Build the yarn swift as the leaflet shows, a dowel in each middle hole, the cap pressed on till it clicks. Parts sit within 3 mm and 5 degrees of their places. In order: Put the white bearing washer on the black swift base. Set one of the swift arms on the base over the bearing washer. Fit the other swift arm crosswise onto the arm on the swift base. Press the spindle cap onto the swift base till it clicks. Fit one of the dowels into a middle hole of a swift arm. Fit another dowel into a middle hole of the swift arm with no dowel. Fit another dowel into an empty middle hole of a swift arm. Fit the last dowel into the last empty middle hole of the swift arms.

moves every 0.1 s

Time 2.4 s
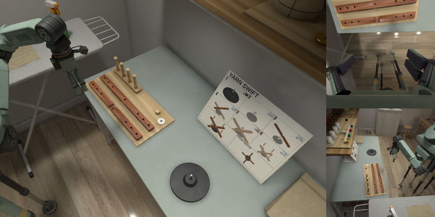C553 R412667407501600503555502417120e334645432

hold
B500497500
B499491500
B497482500
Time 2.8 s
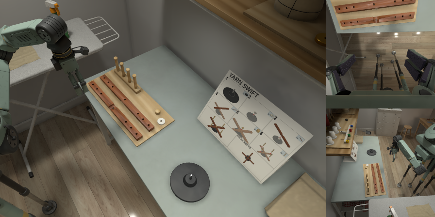C553 R413667406501600503555502417120e335645431

B496474500
B495467499
B495464499
B494464499
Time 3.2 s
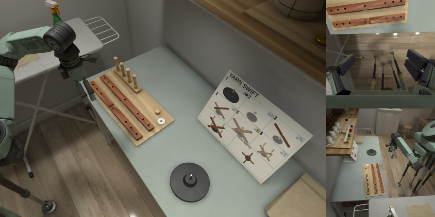C553 R423667395501600503555502416120e344645421

B495466500
B495470500
B497476500
B498484500
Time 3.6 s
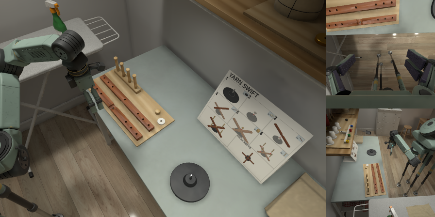C553 R431667385501600503555502416120e352645411

hold
hold
hold
R512506504500498500460 B500499500
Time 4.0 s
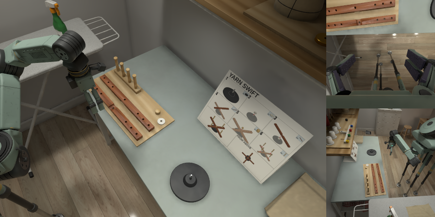C553 R431667385501600503555502417120e353645409

R525512509500496500460
R535519513499494500460
R540523516499493500460
R543526517500493500460
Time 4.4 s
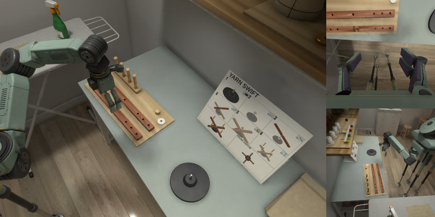C553 R447676391500600502562502422093e363646410

R543527516500493499461
R542528516500493499500
R543529516500493499500
R543530516500493499500
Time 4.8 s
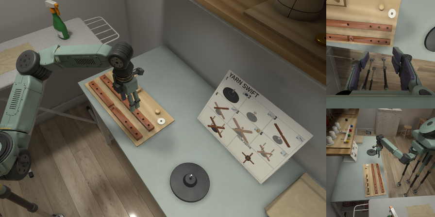C553 R465688398499600501570502429058e377650411

R542530516500493499500
R542530516500493499500
R542531516500493499500
R540532515500493499500
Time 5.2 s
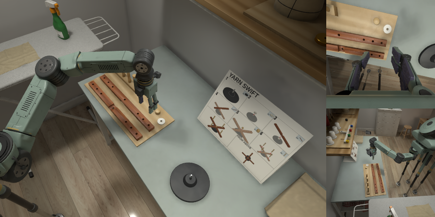C553 R482701404499600500577501436059e392656410

R539533515500493499500
R535534513500494499500
R527535511500496499500
R518533507500497499500
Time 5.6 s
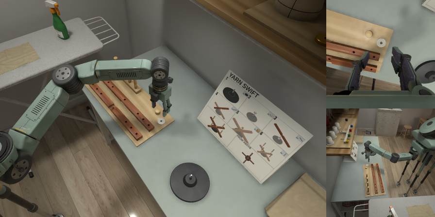C553 R496715410499600500582501442059e406664407

R510529504
R504524501e501515503
R501519501
R500511500
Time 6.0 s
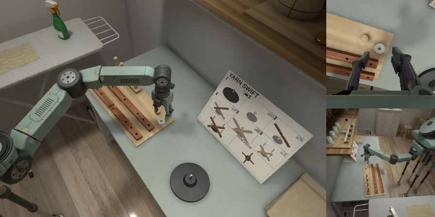C553 R497725410500600500582500443059e407670407

R500504500
hold
hold
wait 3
R499509500
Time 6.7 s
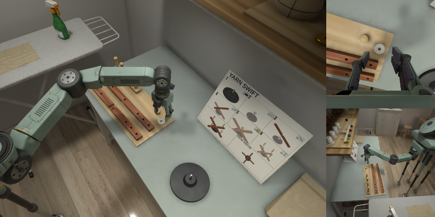C553 R497725410500600500582500443059e407670407

R497519500
R496526500
R497526500500499499500
R498524499
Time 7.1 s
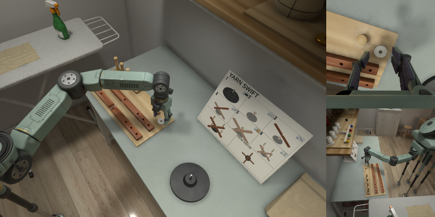C553 R496735410500600500582500443059e405675409

R499518500
R500510500
hold
hold
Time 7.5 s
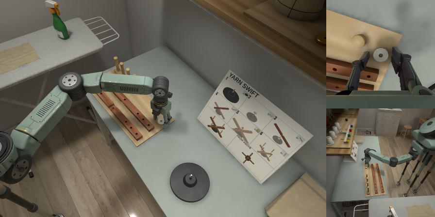C553 R496740410500600500583500444059e405677410

R500500500500500500460
R500500500500500500460
R500500500500501500460
R501501500500501500460
